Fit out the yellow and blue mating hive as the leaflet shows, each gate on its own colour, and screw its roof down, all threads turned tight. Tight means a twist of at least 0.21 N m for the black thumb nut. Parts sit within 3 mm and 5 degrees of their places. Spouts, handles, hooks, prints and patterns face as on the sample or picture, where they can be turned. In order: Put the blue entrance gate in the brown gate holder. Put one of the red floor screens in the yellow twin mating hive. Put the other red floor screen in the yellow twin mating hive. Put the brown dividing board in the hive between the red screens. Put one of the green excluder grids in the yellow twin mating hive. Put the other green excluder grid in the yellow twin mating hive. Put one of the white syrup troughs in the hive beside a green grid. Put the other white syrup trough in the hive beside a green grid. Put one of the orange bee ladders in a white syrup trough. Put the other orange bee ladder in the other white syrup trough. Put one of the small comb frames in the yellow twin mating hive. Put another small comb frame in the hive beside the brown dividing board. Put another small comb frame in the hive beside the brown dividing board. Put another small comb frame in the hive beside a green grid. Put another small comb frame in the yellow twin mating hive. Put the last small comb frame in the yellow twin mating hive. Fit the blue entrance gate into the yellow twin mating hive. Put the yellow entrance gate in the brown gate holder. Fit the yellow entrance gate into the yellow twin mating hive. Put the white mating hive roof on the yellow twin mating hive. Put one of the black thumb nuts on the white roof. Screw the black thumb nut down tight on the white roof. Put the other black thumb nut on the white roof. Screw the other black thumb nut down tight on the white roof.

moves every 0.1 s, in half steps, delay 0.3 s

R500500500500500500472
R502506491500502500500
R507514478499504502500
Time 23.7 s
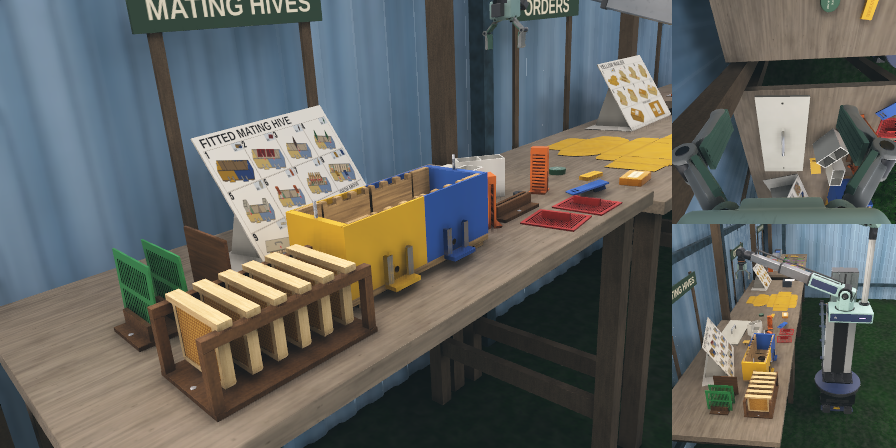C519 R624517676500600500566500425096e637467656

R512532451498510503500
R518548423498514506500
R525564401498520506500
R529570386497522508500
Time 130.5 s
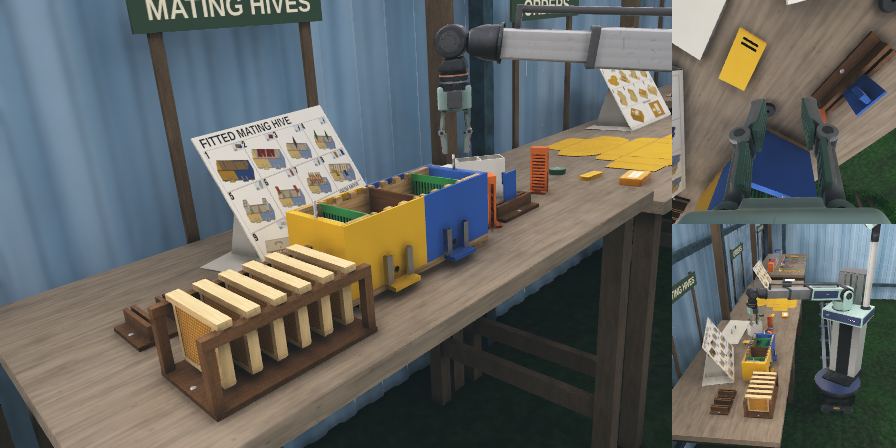C519 R564562561500600500599500483034e587509553

R556512572501486498500
R535508547501490498500
R517504523
hold
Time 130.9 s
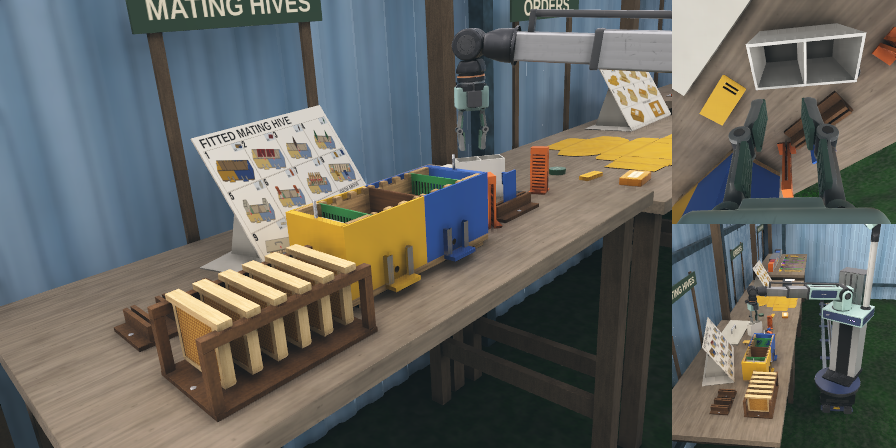C519 R577565580500600499600500496034e599511568

hold
hold
R500500500
R500502500
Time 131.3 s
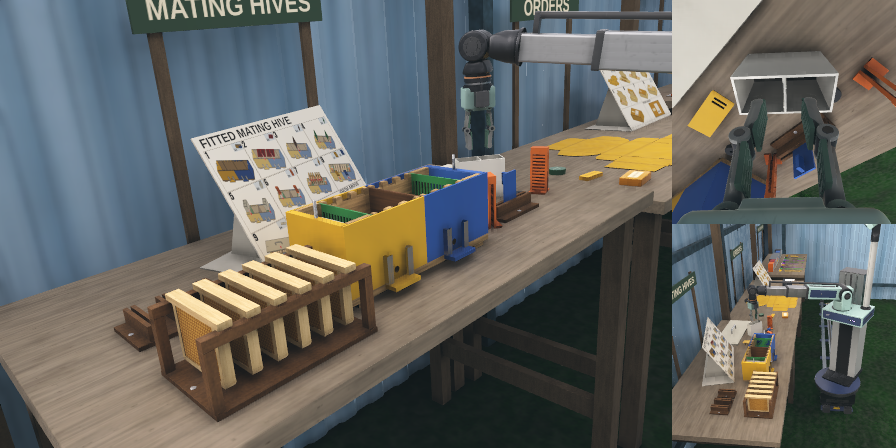C519 R581566585500600500600500500034e603512573

R500514500
R500530500
R501546498
R500552497502502501500
R498548499
R500538500
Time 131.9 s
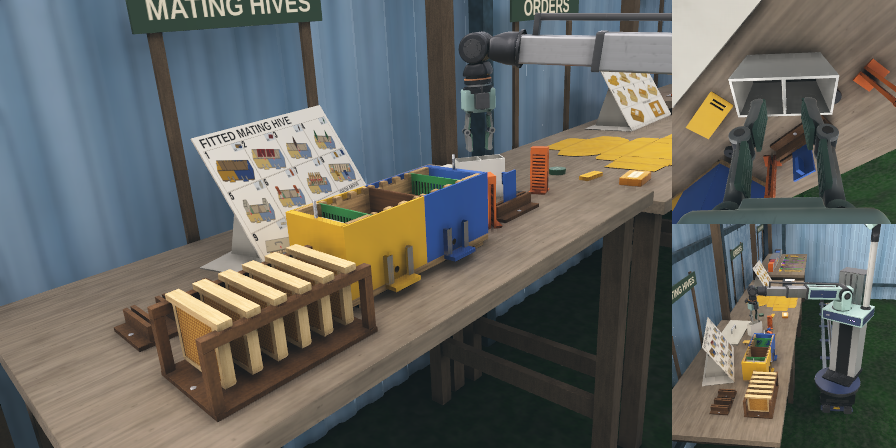C519 R582569585500600500600500500034e603515573

hold
R500512500
hold
R500500500500500500466
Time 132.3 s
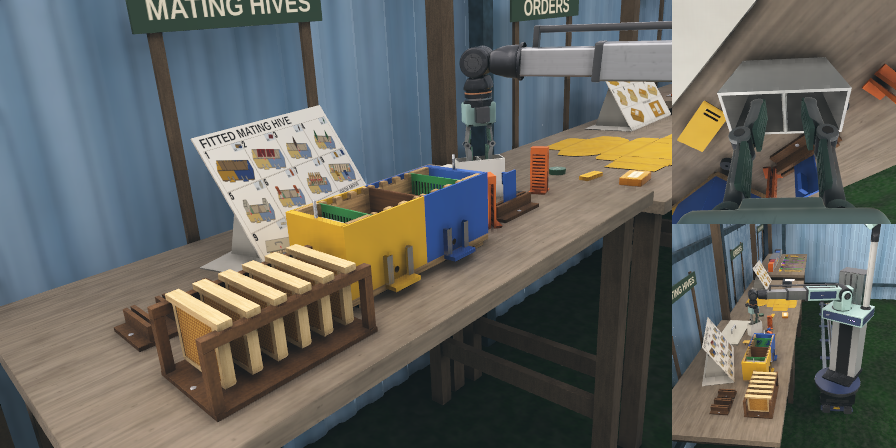C519 R581576585500600501600500499034e603521572

hold
hold
R500500500
hold
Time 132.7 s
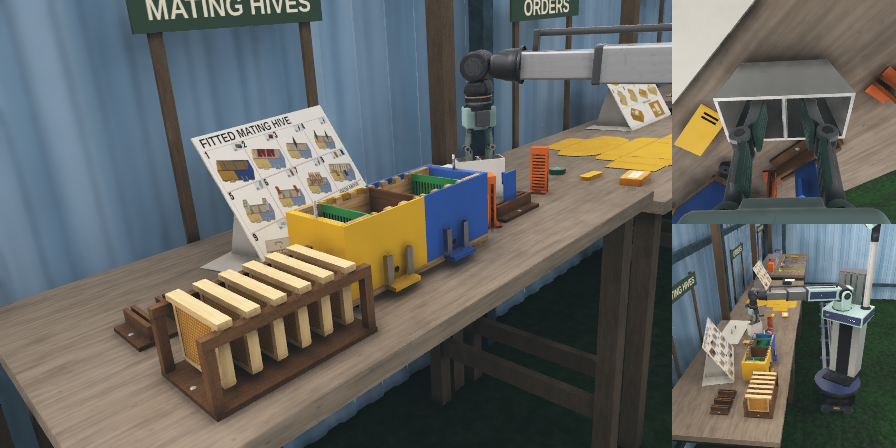C519 R581578585500600501600500499034e603522572

hold
hold
hold
R498484499
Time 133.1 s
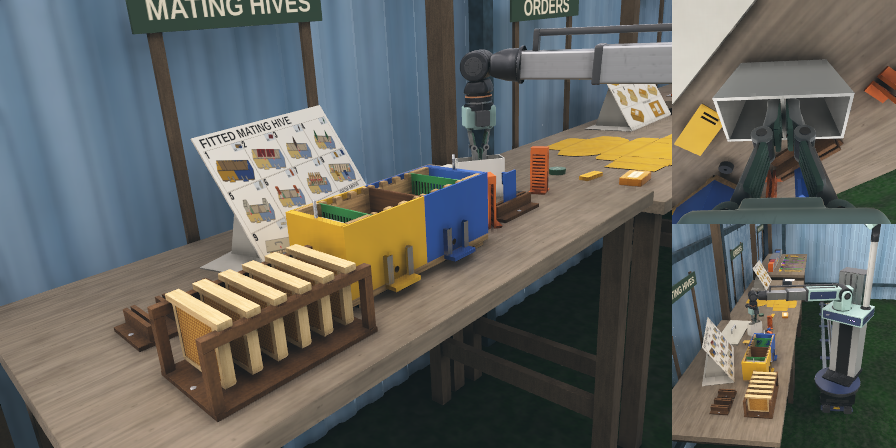C519 R582578585500600501600500499003e603522572

R498464493
R488438476499508502500
R478424453500516500500
R464418425500524500500
R456418406498530499500
R448420393500534500500
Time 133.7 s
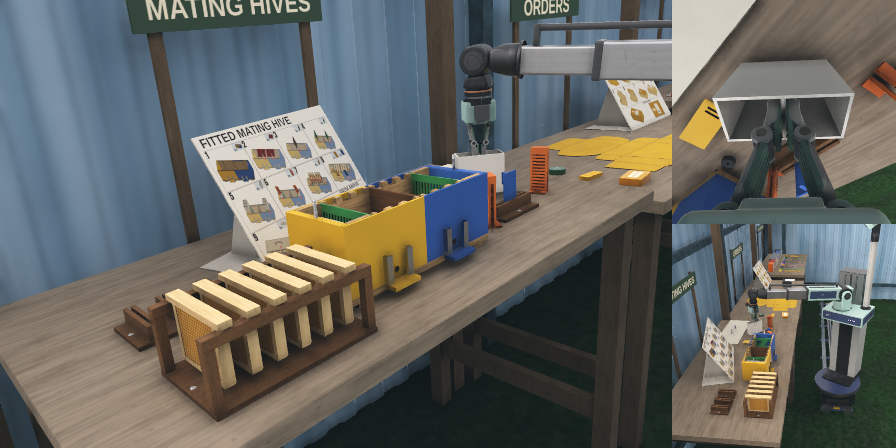C519 R581573584500600500600500498003e603518571

R447422392500536500500
R445422390500536500500
R445422390499538502500
R446422389497538500500
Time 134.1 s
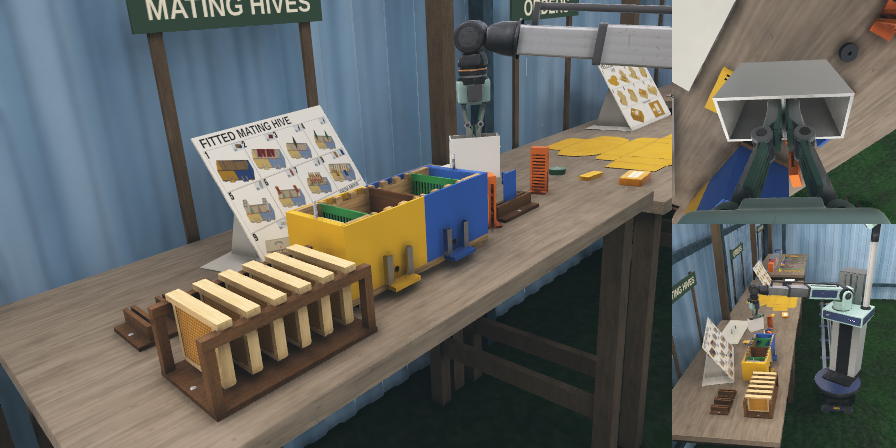C519 R574559570500600500598500483003e597506559

R446422389497536500500
R448422390498536499500
R446422389500536500500
R444434385500538500500
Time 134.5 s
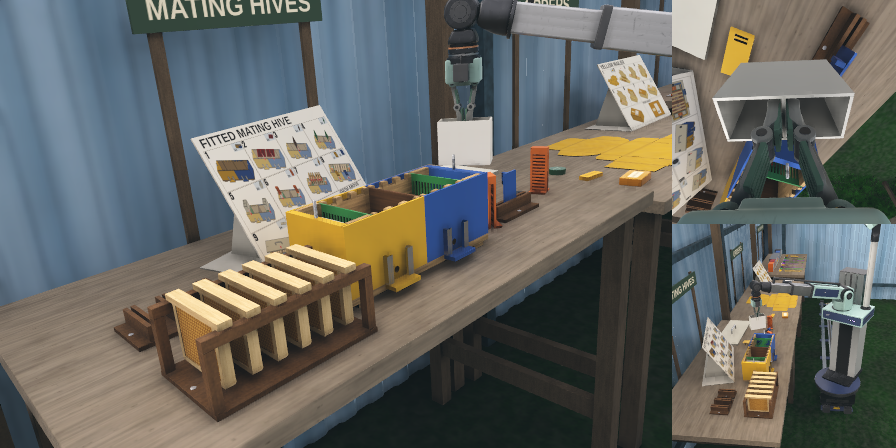C519 R564545549500600500591500459003e586492540

R441446382500538500500
R443468384500538500500
R447486392500536500500
R460502417499528502500
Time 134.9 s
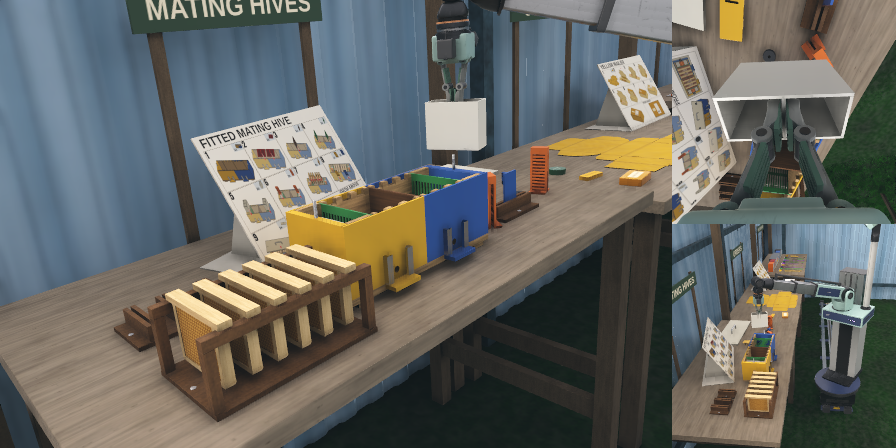C519 R556533533500600501582500443003e580483528

R474512448499518502500
R487512475
hold
hold
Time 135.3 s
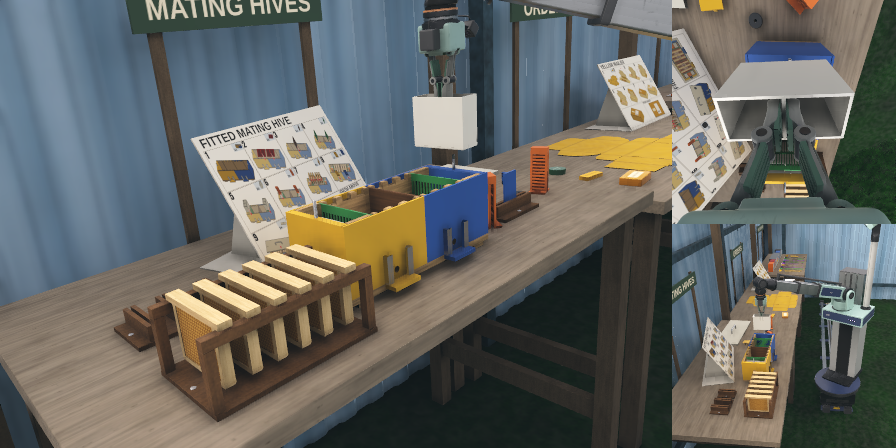C519 R547530514500600501568501427003e570480510

hold
hold
R500514500
R500528500
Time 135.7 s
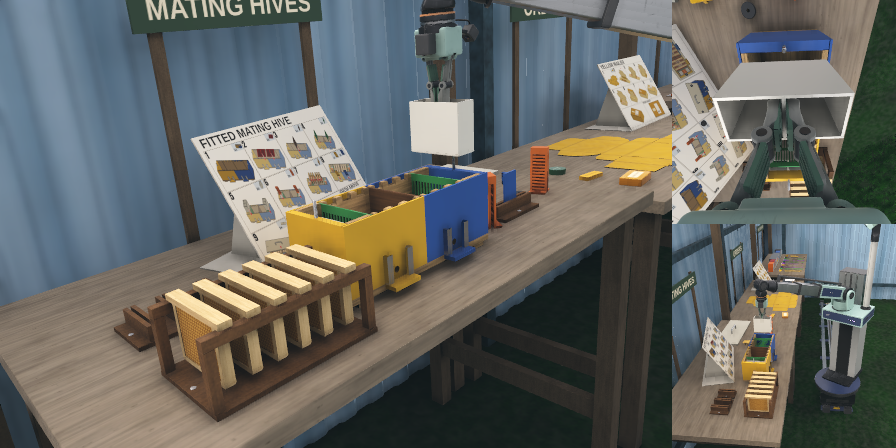C519 R546531512500600500566501425003e570481509

R500546500500500497500
R500552500
R500548500
R500542500
R500544500
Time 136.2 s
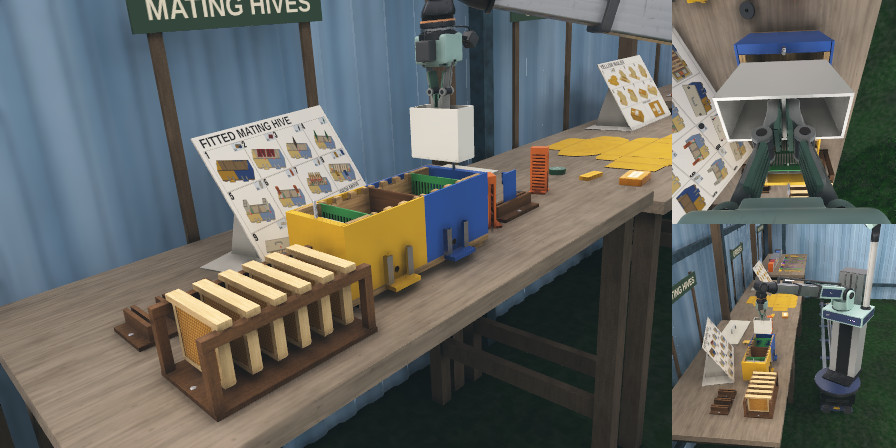C519 R546535512500600500566500425003e570485509

R500556500
R500574500
R500588500
R500596500
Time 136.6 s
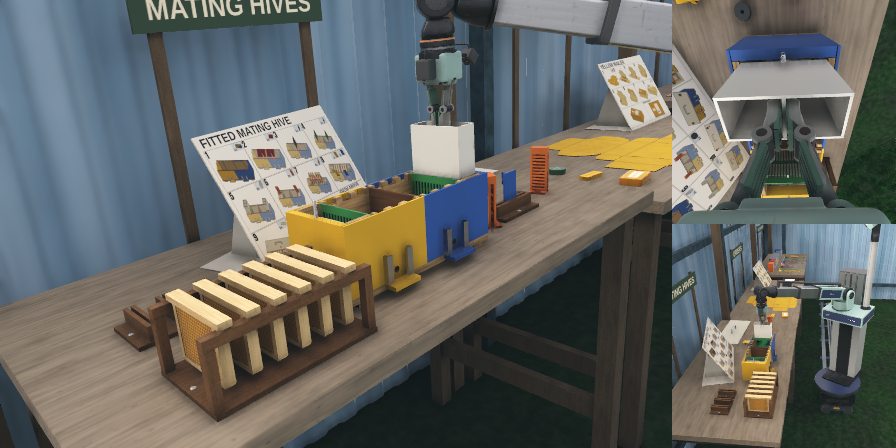C519 R546543512501600500566500425003e570492509

R500598500
R500590500
R500574500
R500554500
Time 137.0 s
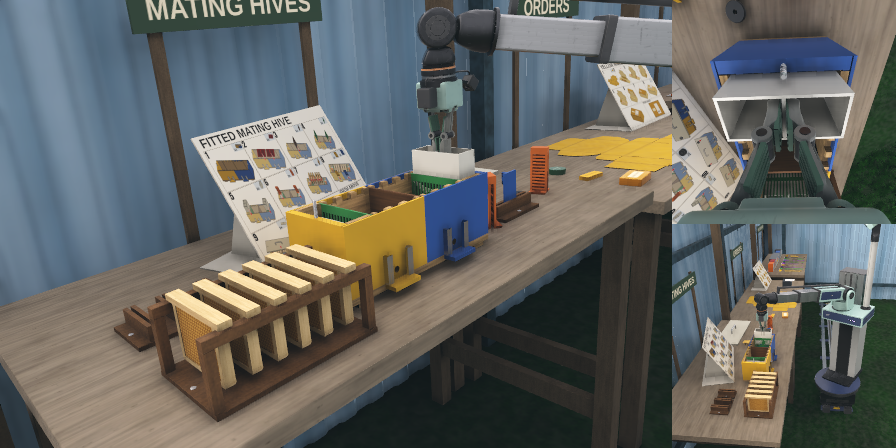C519 R546557512501600500566500425003e570504509

R500534500
R500518500
hold
hold
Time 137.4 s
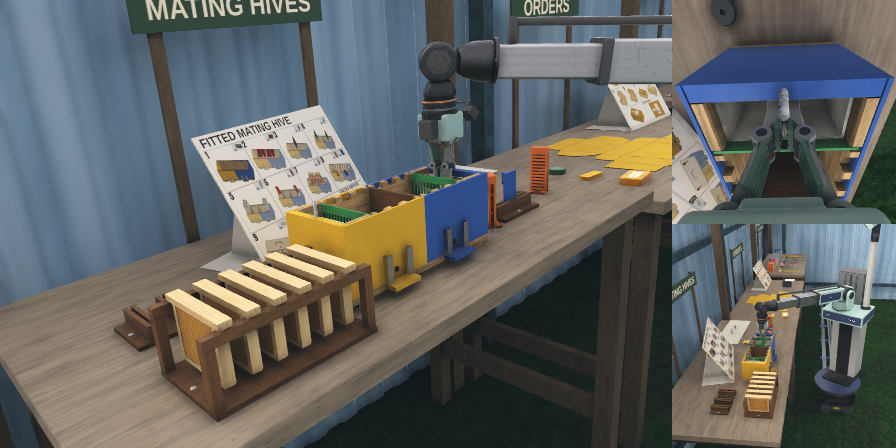C519 R546570512501600500566500425003e570515509

R500500500500502500512
hold
hold
hold
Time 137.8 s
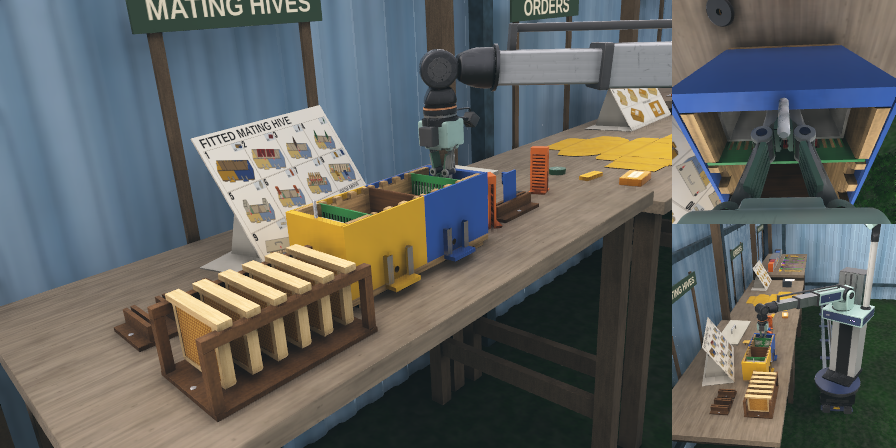C519 R546573512501600500566500425003e570517509

R500498500
R500484500
R503464500500498500500
R504430501500496500500
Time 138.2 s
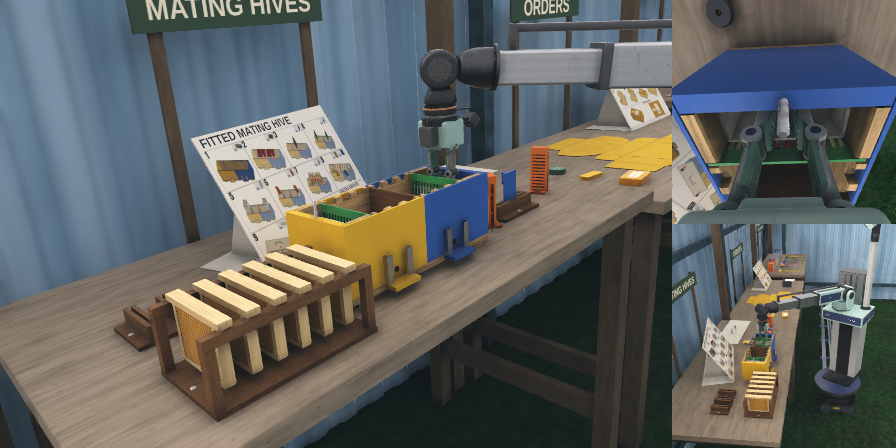C519 R546573512501600500566500425018e570517509

R508406503500492500500
R516406509500484500500
R525422517500476500526
R534444521500466500500
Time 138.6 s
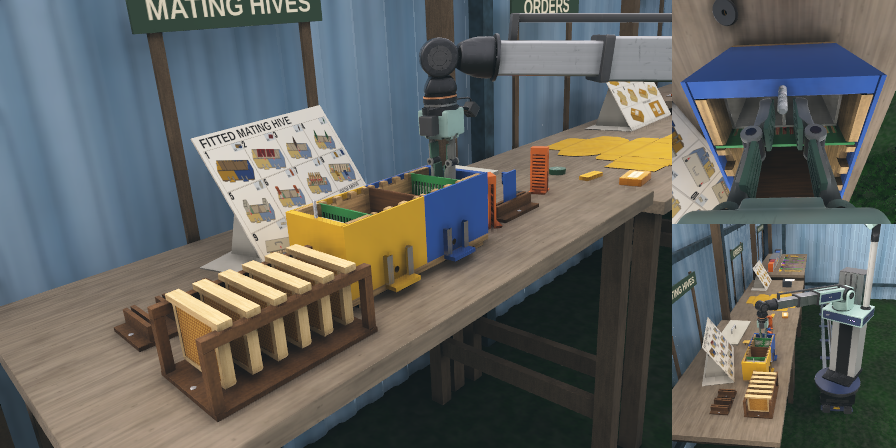C519 R546565512501600500567500425018e570513509

R539460525500462500500
R542476524500458500500
R543490525500456500500
R545498527500454500500
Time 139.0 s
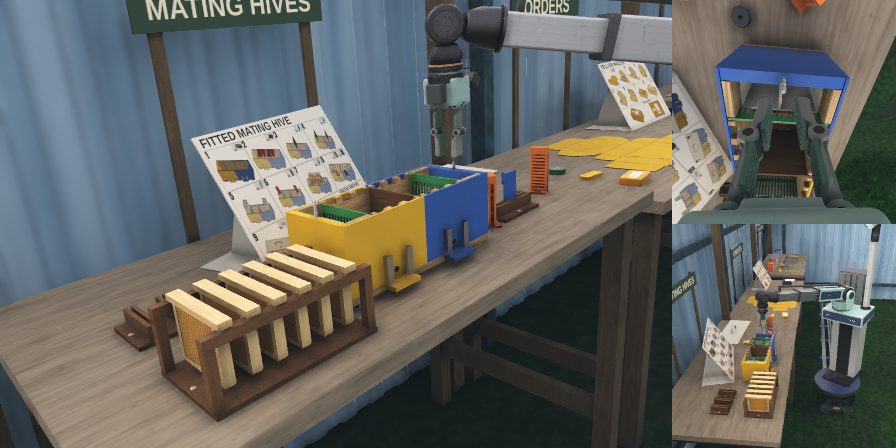C519 R550553514500600500577500436032e574501511

R547500528500452500500
R545500527500454500500
R542504524500458500500
R540518523500460500500
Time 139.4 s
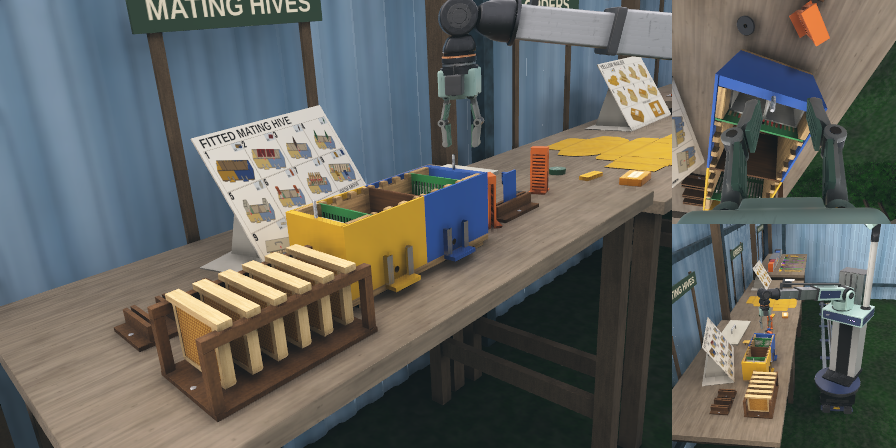C519 R557551519500600500590500457044e581498515

R540532523500462500500
R541546526500458500500
R541552526500458500500
R534548521500464500500
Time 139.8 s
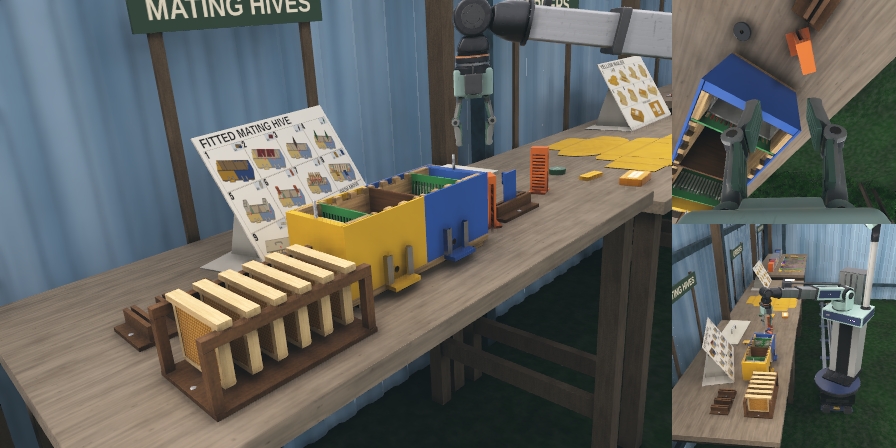C519 R565553523500600500599500484044e590501519

R526534515500474500500
R516520509500484500500
hold
hold
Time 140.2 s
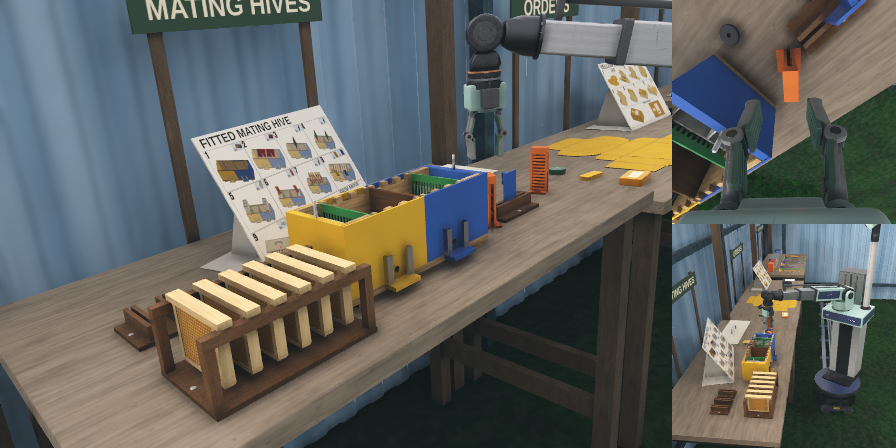C519 R571561527500600500600500505044e596507522

hold
hold
R500512500500504500500
R501528498500508500500
R501544498500508500500
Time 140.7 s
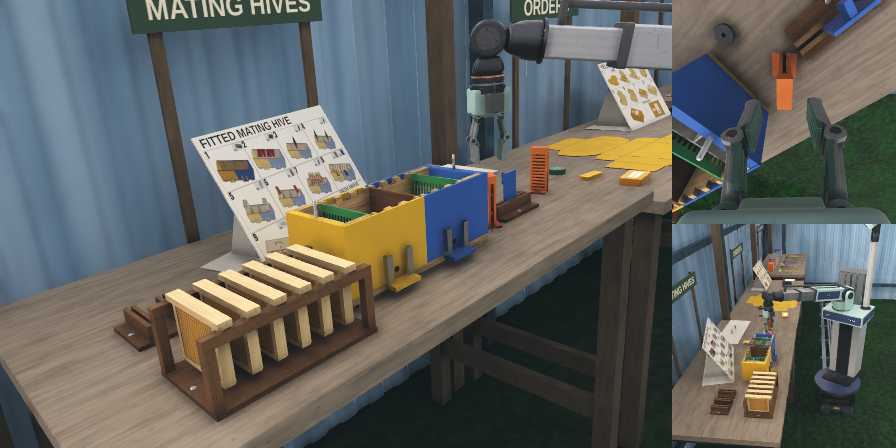C519 R572562528500600500600500509044e597508523

R501550498500508500500
R500546500
R500534500
R500520500
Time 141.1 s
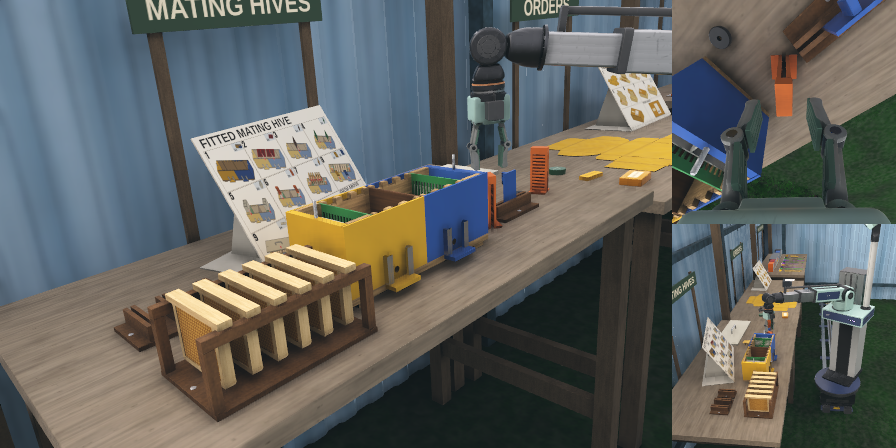C519 R572566528500600500600500505044e597511523

hold
hold
R500500500500500500460
R500500500500500500460
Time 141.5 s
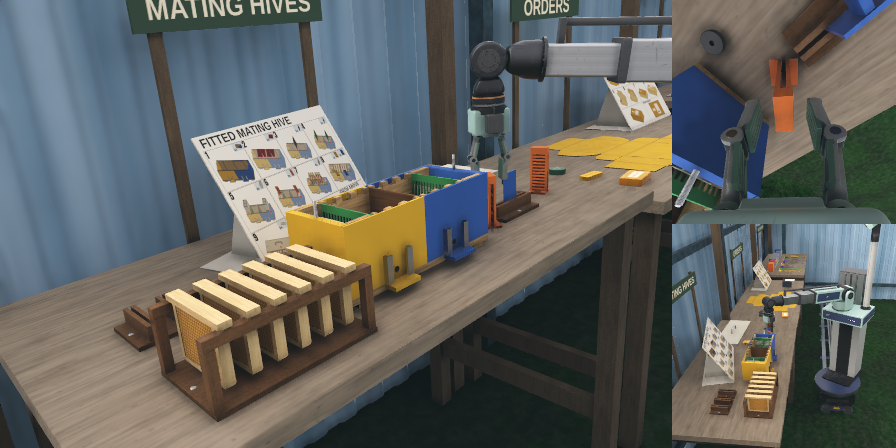C519 R572572528500600500600500503044e597517522

R500500500500500500460
hold
R500500500500500500467
hold
hold
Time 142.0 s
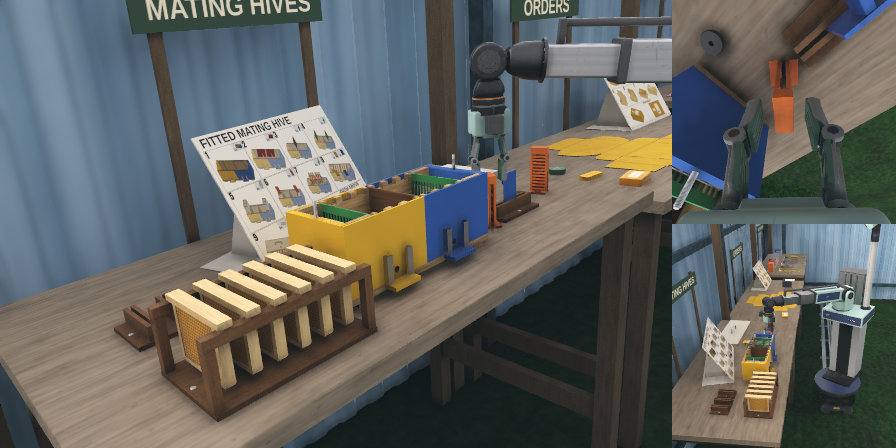C519 R572572528500600500600500503033e597517522

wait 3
R500484500
R498464499
R497428498500502500500
R492398497500506500500
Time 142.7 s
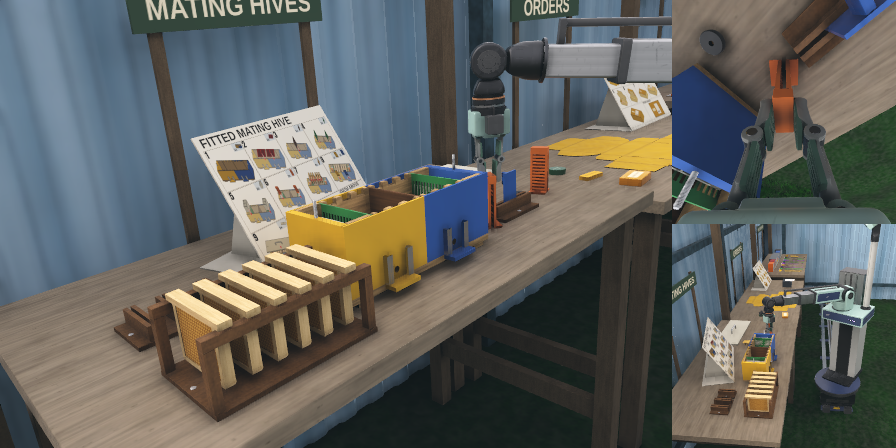C519 R572572528500600500600500503017e597517522

R486376492500514500500
R477366487500522500500
R470366483500530500500
R465368481500534500500
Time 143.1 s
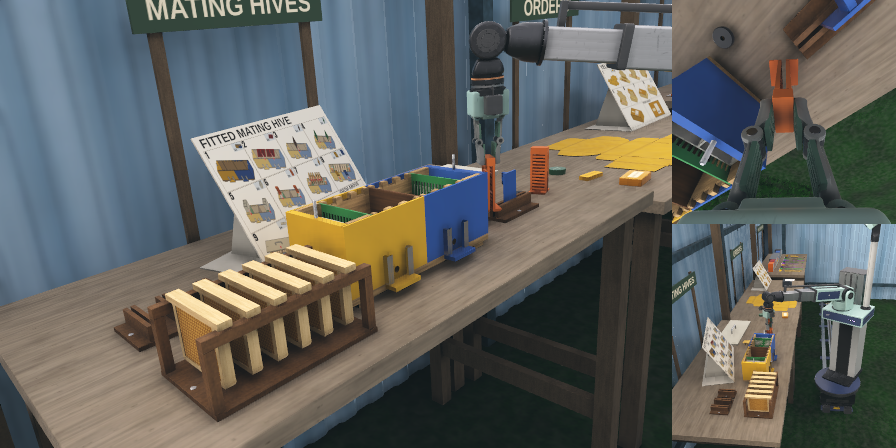C519 R571557527500600500600500500017e596504522

R463376477500536500500
R459390474500538500500
R455420473500542500500
R451450473500546500500
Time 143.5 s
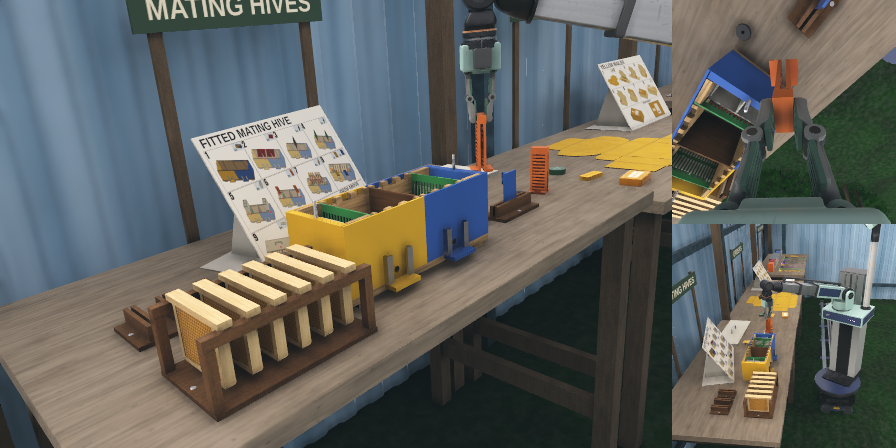C519 R567538524500600500599500485017e592490520

R449476471498548499500
R450490470498548499500
R450498470500548500500
R450502470500548500500
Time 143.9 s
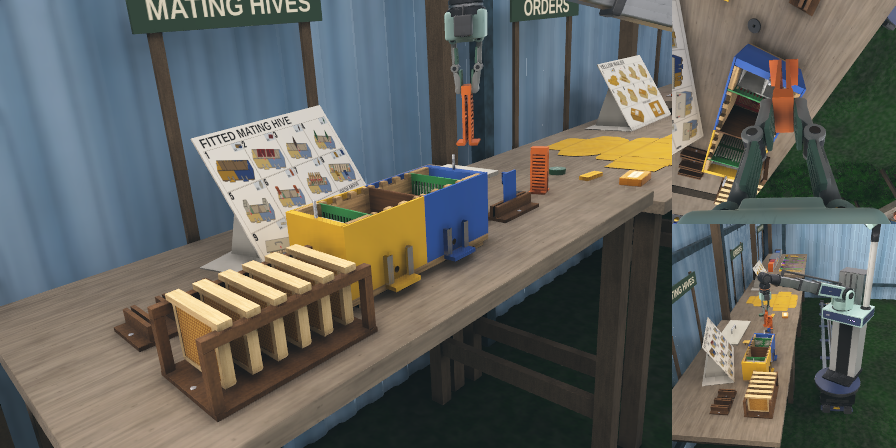C519 R559525520500600500592500461017e584476517

R452502471499544502500
R457504475499540502500
R469508481499530502500
R480512490500520500500
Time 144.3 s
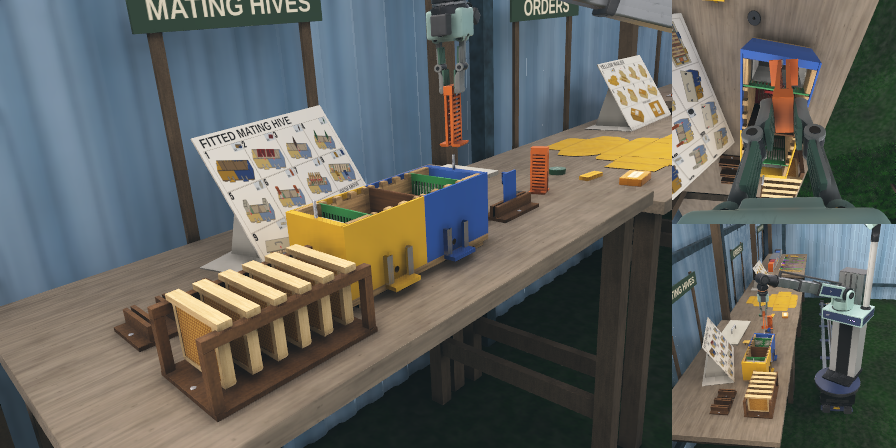C519 R551524515500600500578500437017e576475513

hold
hold
hold
hold
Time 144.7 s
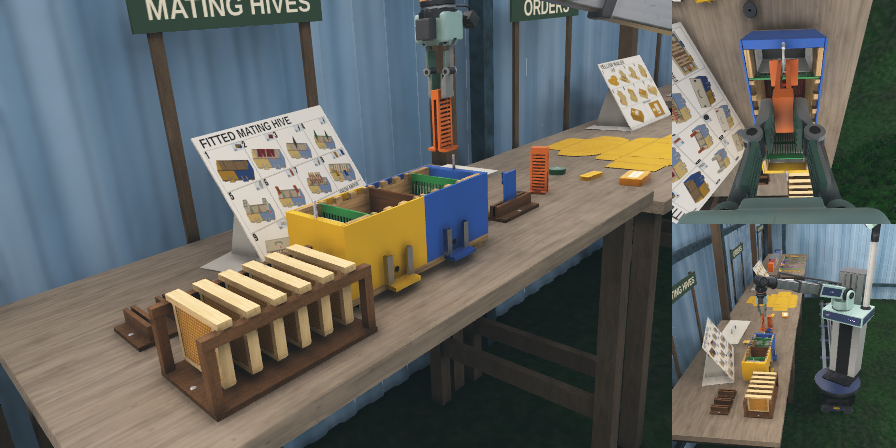C519 R546525512500600500566500425017e570476510

R500514500
R498532499
R498556499
R500570497
R501572498
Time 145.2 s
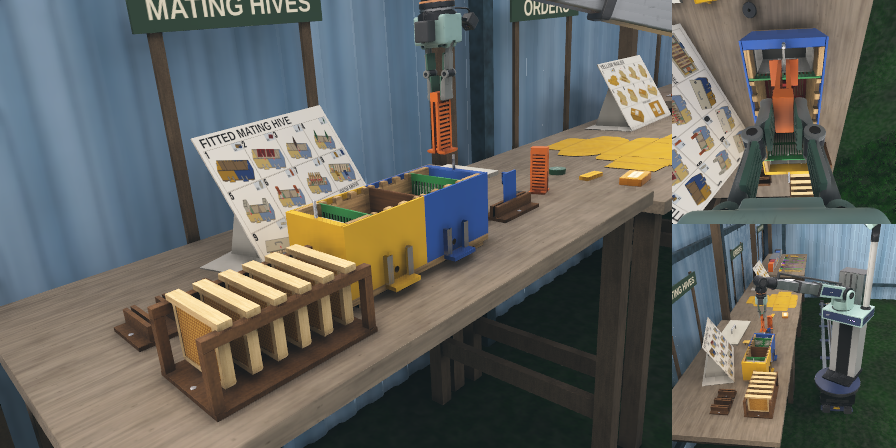C519 R546527512500600500566500425017e570477510

R500566500
R500552500
R500544500
R500550500
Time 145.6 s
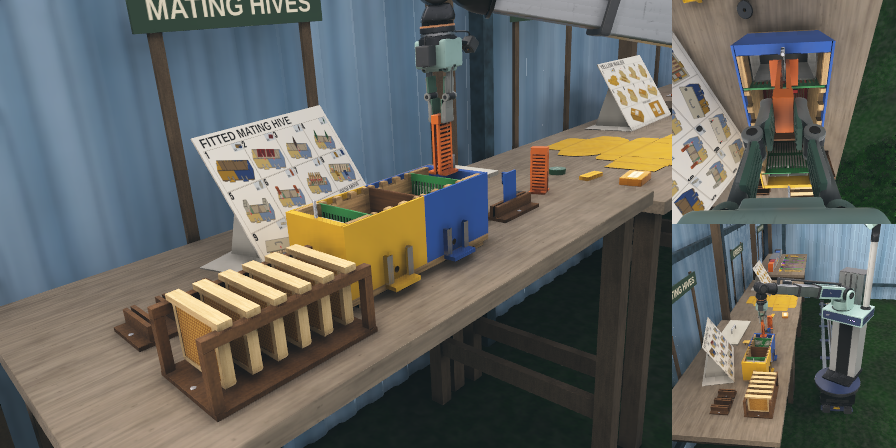C519 R546538511500600500566500425017e570486509

R500564500
R500582500501500498500
R500588500
R500584500
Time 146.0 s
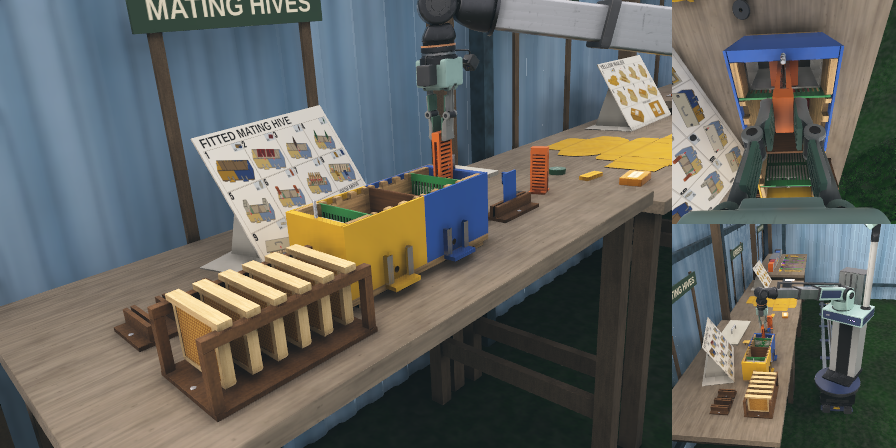C519 R546548511500600500566500425017e570496509

R500572500
R500552500
R500534500
hold
